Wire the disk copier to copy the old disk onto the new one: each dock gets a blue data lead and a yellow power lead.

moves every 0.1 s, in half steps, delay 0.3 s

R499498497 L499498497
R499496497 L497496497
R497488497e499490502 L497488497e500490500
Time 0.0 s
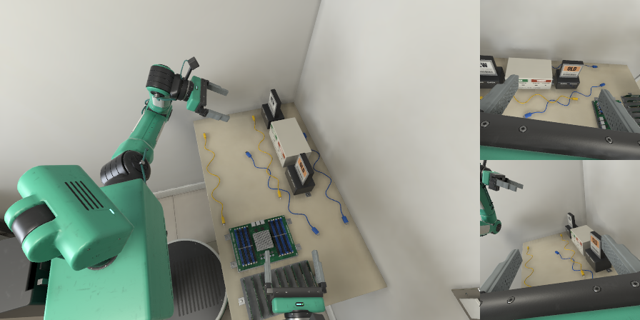C559 R531661278498507600600500502110e504734181 L489646389586550504506497400110e409694429

R496478499e497478501 L497476497e500480500
R496466499e497468501 L499466497e501468498
R497460497e500460500 L499458497e500460500
R499450497e506454500 L499450497e499448504
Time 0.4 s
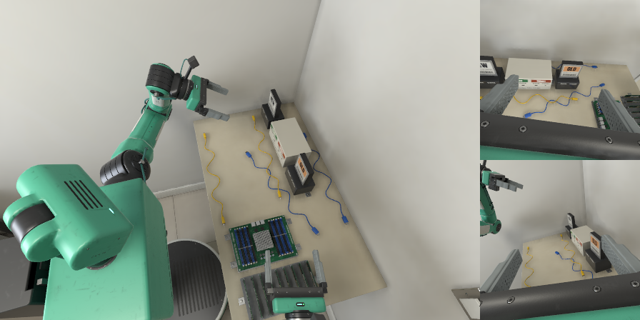C559 R531659278498507600600500502110e505733181 L489645389586551504506497400110e409693429

R499444497e512450502 L497444497e496442505
R499450497e506454502 L497450497e497450503
R499456497e499458502 L498456499e500458500
R497458497e497460501 L498458499e501460498
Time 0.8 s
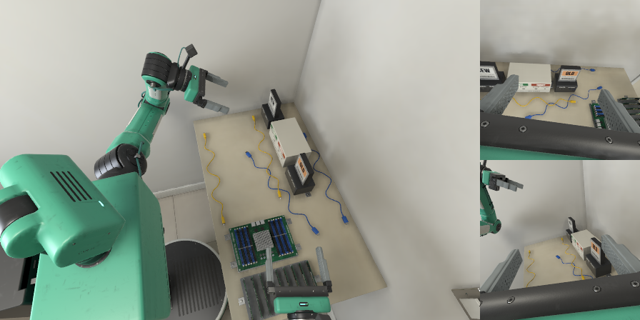C559 R531650278498507600600500502110e505725181 L489635389586551504506497400110e409684429

R497456497e500458500 L497456497e500458500
R499456497e502458501 L497454497e500456500
R499458497e499460502 L497456497e500458500
R497458497e499460502 L499456497e500458500
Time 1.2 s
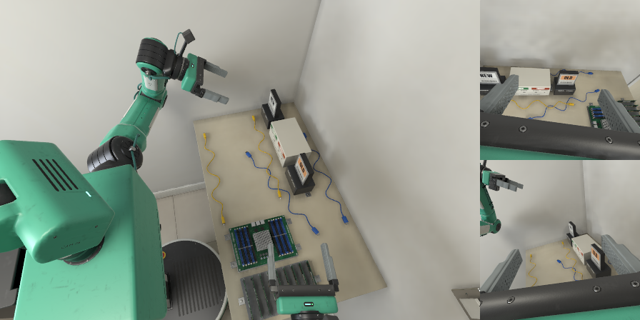C559 R531640278498507600600500502110e506715181 L489626389586551504506497400110e409674430

R497458497e498460499 L499458497e501462498
R499458497e500458500 L499458497e501460498
R499456497e500458500 L497458497e500460500
R499452497e504456501 L497452497e499454502
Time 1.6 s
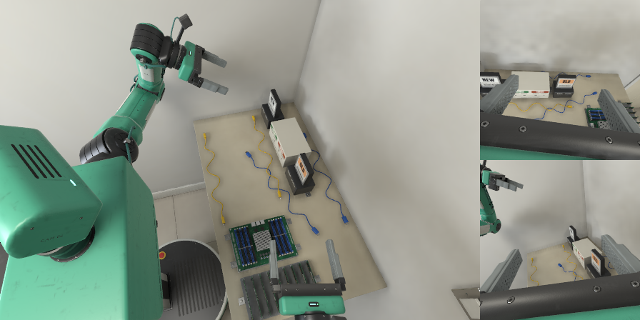C559 R531631278498507600600500502110e506706181 L489617389586551504506497400110e409665430

R496456499e501458503 L497454497e500456500
R496458499e499458502 L499456497e500458500
R497458497e497460501 L499458497e501462498
R499456497e500458500 L497456497e500458500
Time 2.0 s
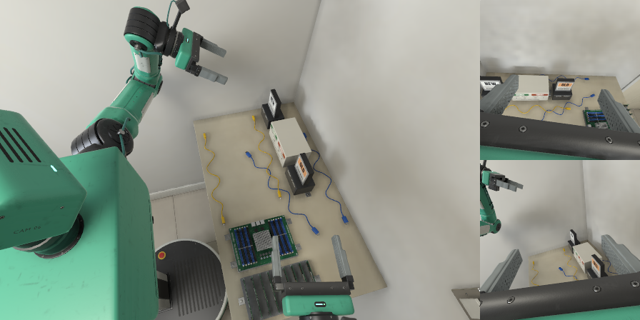C559 R531622278498507600600500502110e506697181 L489607389586551504506497400110e409656430

R499456497e500458500 L497456497e500458500
R497462497e496462501 L497460497e501464498
R497468497e489466501 L497468497e504476495
R497480497e492478499 L497480497e502486494
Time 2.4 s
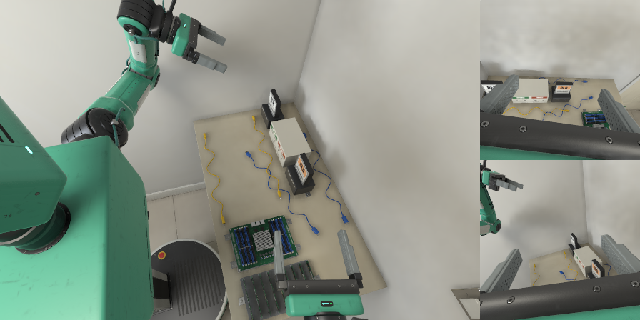C559 R531613278498507600600500502110e506688181 L489598389586551504506497400110e409647430

R499490497 L499490497
L499496497
hold
hold
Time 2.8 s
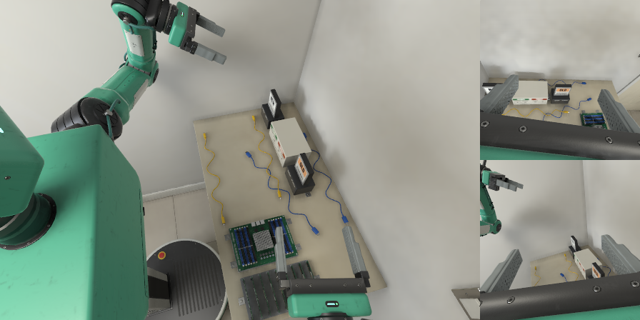C559 R531607278498507600600500502110e504681181 L489593389586550504506497400110e409641429

hold
hold
L497498495500502500500
L504502489502508501500
L512508477502516501500e499502497
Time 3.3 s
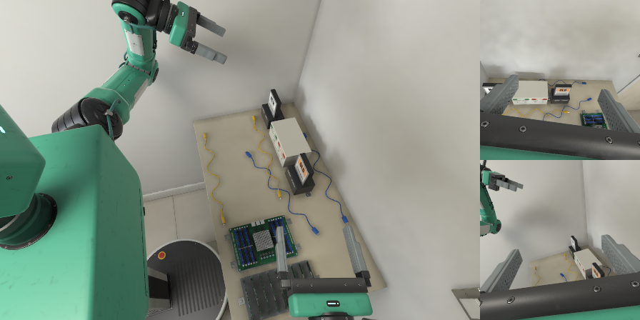C559 R531607278498507600600500502110e504681181 L489593389586551504506497400110e409641429

L520512467502524501500e494502498
L524518455502532501500e495504496
L527520444500538500500e496506499
L529522434499544497500e497508497
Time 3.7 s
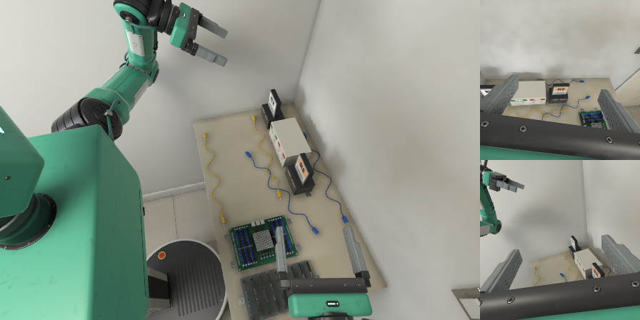C559 R531607278498507600600500502110e504681181 L491594387586551499500498400110e409641429

L529524427496550494500e493510496
L529524421491552490500e491514495
L529522421484552486500e489514494
L527516425479548482500e489516494
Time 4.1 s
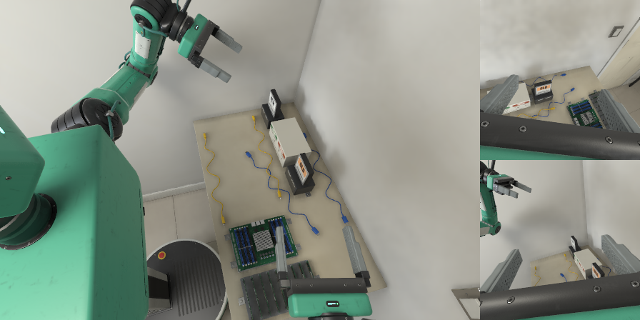C559 R531607278498507600600500502110e504681181 L497599376583551476473498404110e408642428

L527512431472542476500e488518492
L532510443467534474500e488518492
L539512460463522473500e486518491
L546514482458508473500e484518490
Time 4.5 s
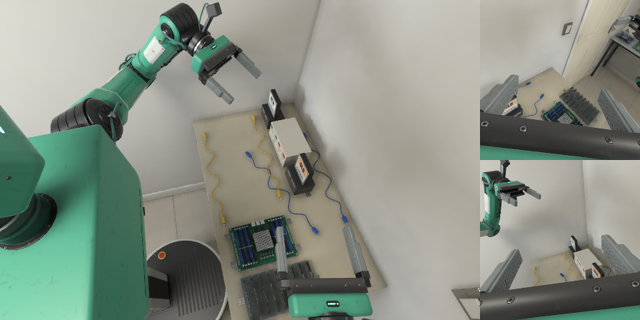C559 R531607278498507600600500502110e504681181 L505604358570536439437492423110e405645427

L554526501457494477500e482518492
L562542523461480483500e482516492
L568564544468466489500e482516490
L569592559474454496500e480516491
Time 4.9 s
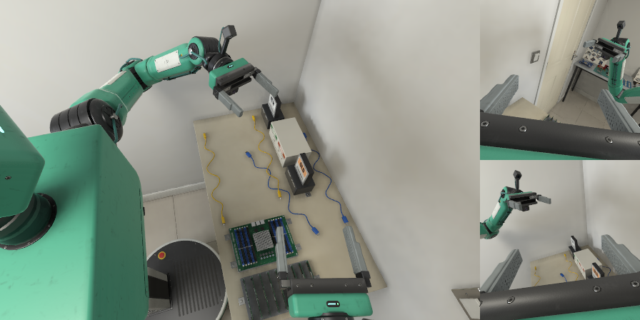C559 R531607278498507600600500502110e504681181 L514608352566503425426486435110e401649425

L561620569483448507500e480512491
L549646575492446516500e480510491
L531664576500444525500e481506494
L509682573508446534500e482504496
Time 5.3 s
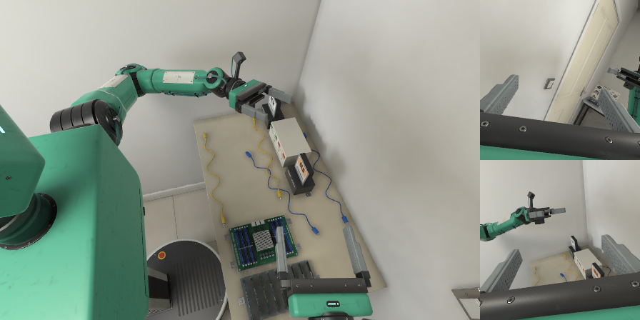C559 R531607278498507600600500502110e504681181 L527621360580484442440476424110e398651424

L488692568513452542500e484502497
L468686559519458544500e487502496
L452676549520464547500e489502496
L440660541520472547500e491500497
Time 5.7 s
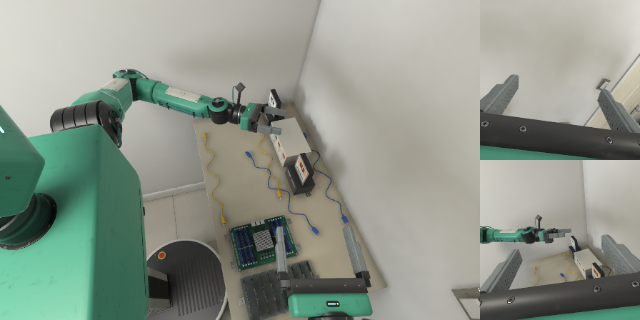C559 R531607278498507600600500502110e504681181 L534656377598500478479469407110e393654421

L432642532521478545500e491500497
L433618524518484540500e492502497
L440594516514488534500e494502498
L450570511510492527500e498502499
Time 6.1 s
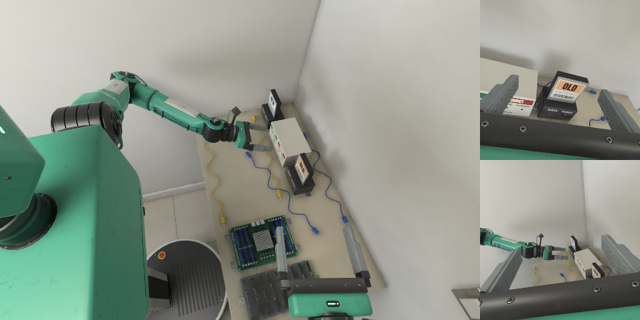C559 R531607278498507600600500502110e504681181 L524694388594533507513481403110e389655420

L464544507509496518500e498500499
L480522502505498510500
L492504499
hold
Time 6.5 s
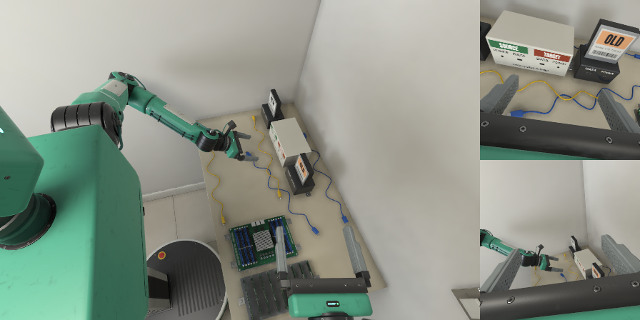C559 R531607278498507600600500502110e504681181 L512715392582554520525497403110e388655419

hold
hold
hold
hold
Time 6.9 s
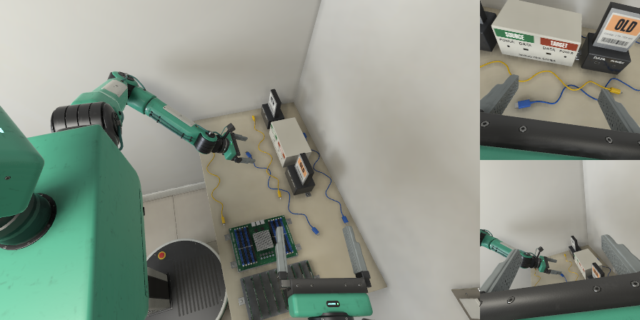C559 R531607278498507600600500502110e504681181 L509719392579557521526500403110e387655419

L497496497
hold
L499496497
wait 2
L510504491501514496460
L521512482501528492460
L526516479501536490460
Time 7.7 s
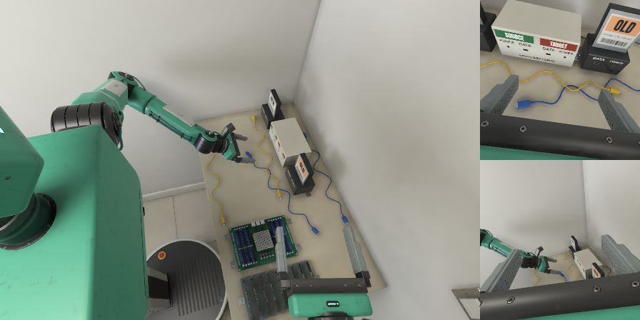C559 R531607278498507600600500502110e504681181 L509718392579557521526500403110e387655420

L527514477501536490460
L526512479501536492469
L525514477499536491500
L522514478498536493500
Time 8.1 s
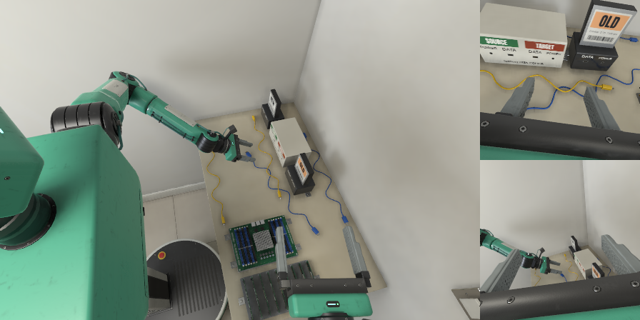C559 R531607278498507600600500502110e504681181 L513721389584553508509500400060e388655420

L521516475500538494500
L524514479500538494500
L523516476499536497500
L520516477499536497500
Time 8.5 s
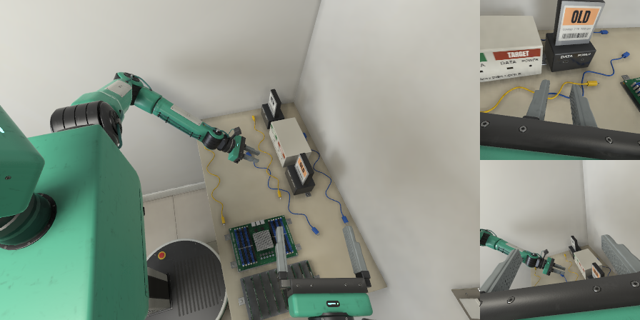C559 R531607278498507600600500502110e504681181 L519724385586548485483499401029e393656420

L520516479500538500500
L518518479500538500500
L519516481502536501500
L518518477503536503500e570498498
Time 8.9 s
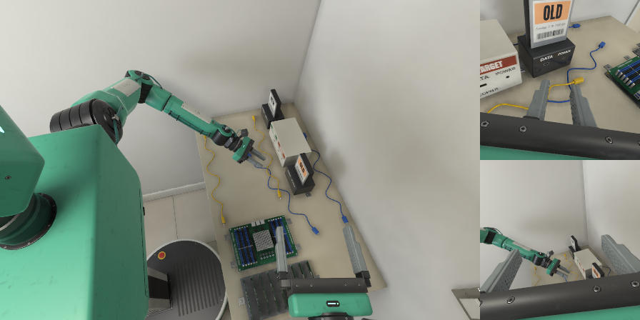C559 R531607278498507600600500502110e504681181 L524728381580545461457500410029e402655422

L520516479505536504500
L520518479504536506500
L516520482506536506500
L516520482509536505500
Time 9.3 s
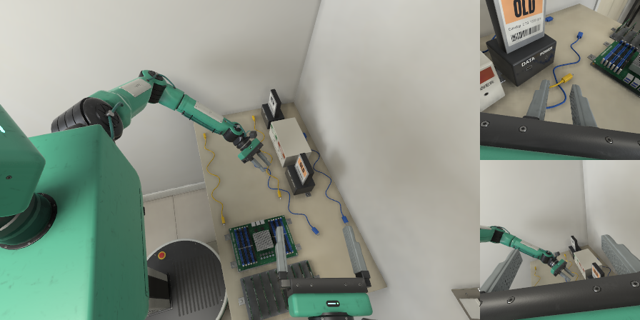C559 R531607278498507600600500502110e504681181 L528733377566546441434500425029e416655422

L515520482509536505500
L515518482509536505500
L516518484511536504500
L516518484511534504500
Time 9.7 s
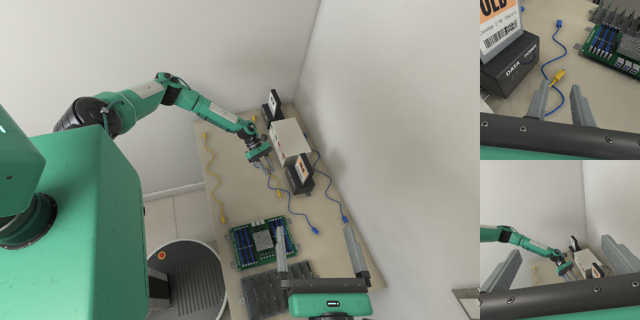C559 R531607278498507600600500502110e504681181 L533737373547551428416500446029e430656420

L514518484511532504500
L510510491508520503500
L501502496
hold
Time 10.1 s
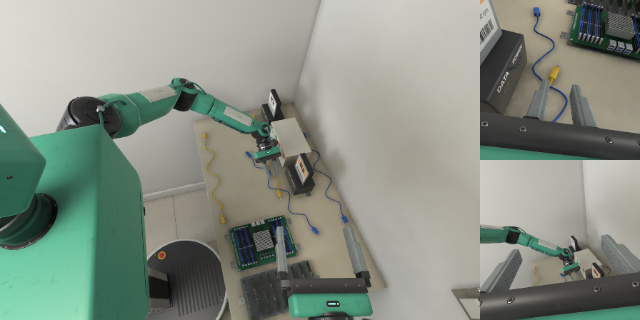C559 R531607278498507600600500502110e504681181 L536742370525557422405500470029e445658414

hold
hold
hold
L513512467500498500500
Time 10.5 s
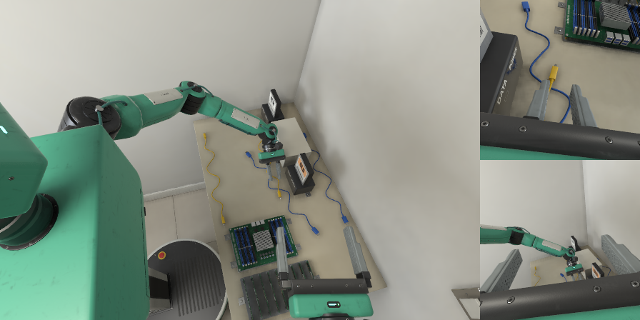C559 R531607278498507600600500502110e504681181 L538743369517560422402500478029e450658411

L525524437500494500500
L524534434502494501500
L518536453
L508534471
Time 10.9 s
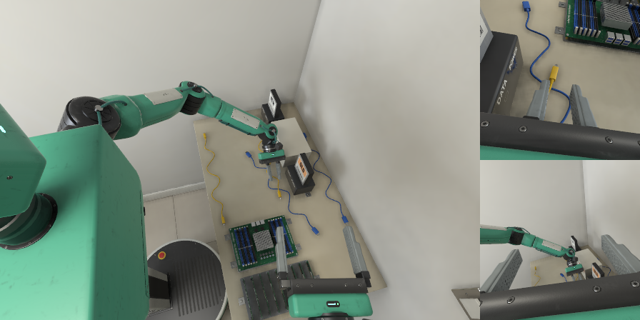C559 R531607278498507600600500502110e504681181 L539744367518560422403500477029e451659410

L501528484501498498500
L499516496
L498504499
hold
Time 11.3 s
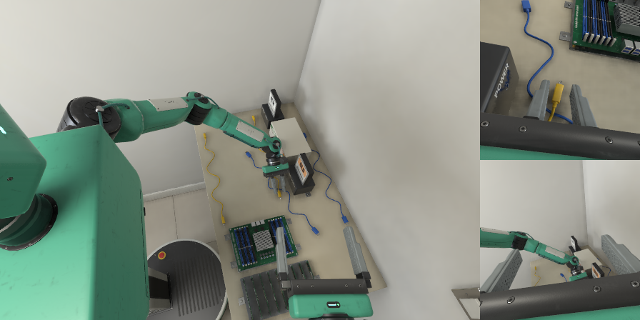C559 R531607277498507600600500502110e504681181 L543752356519561423403499475029e456665403

L498498499500500500482
hold
hold
hold
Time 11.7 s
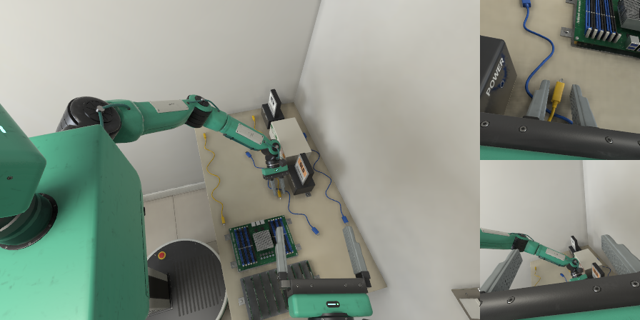C559 R531607278498507600600500502110e504681181 L543754356520561423403500474029e456666402

L499496497500500500497
hold
L498500499
L498510499
L496516499
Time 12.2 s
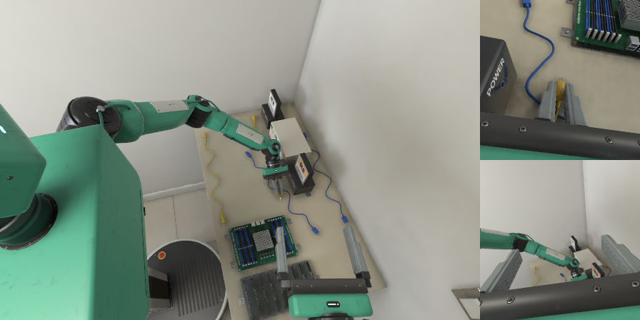C559 R531607278498507600600500502110e504681181 L543754356520561423403500474011e456666402

L496516499
hold
hold
L496514499502500501494
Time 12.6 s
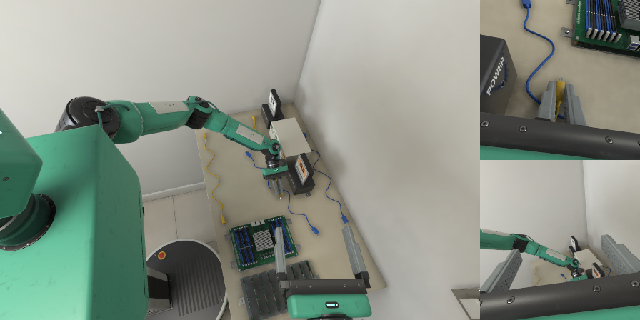C559 R530607277498507600600500502110e504681181 L543755356521560423403500474012e457667401

L496512499502500501494
L496512499504498501494
hold
L496512499502500501500
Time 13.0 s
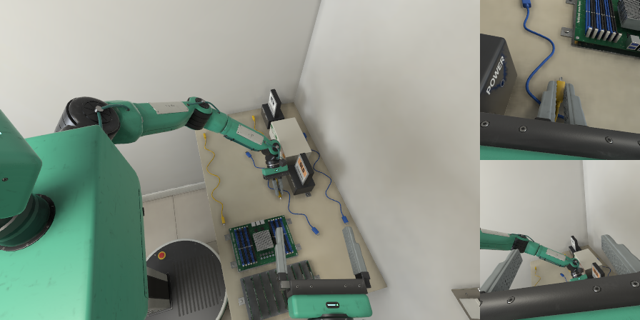C559 R531607277498507600600500502110e504681181 L543755356520560422403500475011e457667400

hold
hold
hold
hold
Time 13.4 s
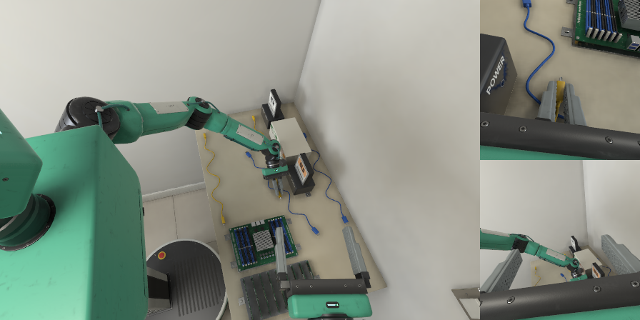C559 R531607277498507600600500502110e504681181 L544755356521560422403500474011e457667400

L492494504502492501500e490490518
L487476506500484500500e470480539
L488464511494476498500
L489464515492468497500
L489470520492464497500
L492472523493462496500
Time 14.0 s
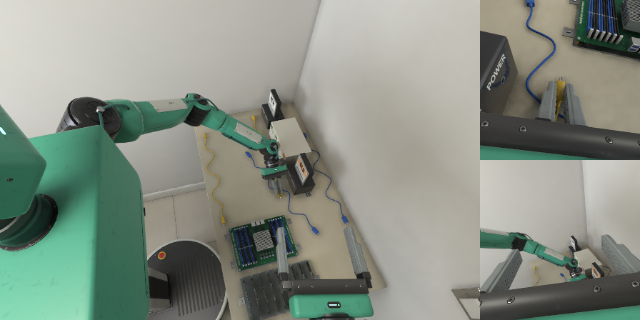C559 R532607277498507600600500502110e504681181 L543753356525560424405500469011e454665405

L493480527493462496500
L494482532495462496500
L493486534495462496500
L492490535497462497500
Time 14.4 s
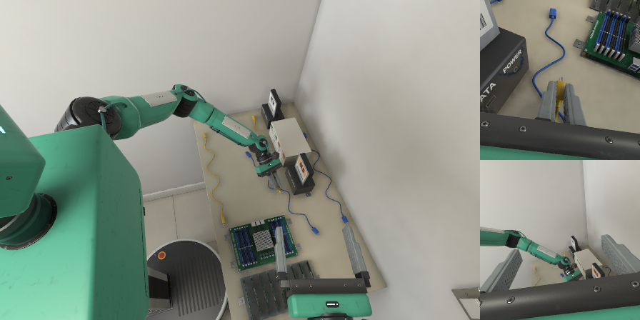C559 R531607278498507600600500502110e504681181 L541747360545556430416500446011e441663412

L492492535497460497500
L494494536499460497500
L494498538501462498500
L493498540500462500500
